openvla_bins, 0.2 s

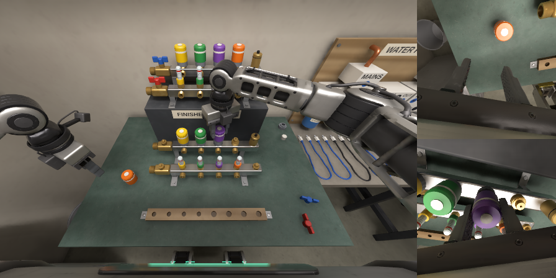R 39 -25 510, 0 64 77, 91 -33 27, 41. L -352 89 419, 0 64 77, 91 32 -27, 51. Base. Head 0 50. Camera 1331, 0 -64 -77

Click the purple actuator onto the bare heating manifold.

128 135 136 130 127 129 72 128 128 128 128 128 128 118 128 128 128 128 128
